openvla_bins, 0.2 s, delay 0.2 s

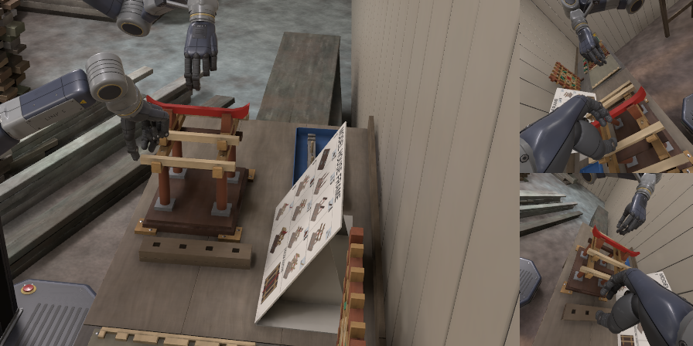R -242 -49 1473, -3 85 52, 44 -46 77, 28, tips 15 25 124, 24 68 125, 6 68 125, -10 40 66, -22 39 60. L -155 -220 1717, -1 86 51, 4 -51 86, 28, tips 15 -25 125, 24 -68 125, 7 -68 126, -10 -40 66, -21 -39 59. Base. Camera 1026, 3 -85 -52

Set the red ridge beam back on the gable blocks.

128 128 128 128 128 128 74 128 128 128 128 128 128 128 128 128 128 128 128 128 128 128 122 111 162 128 115 122 73 128 128 128 128 128 128 128 128 128 128 128 128 128 128 128 128 128 128
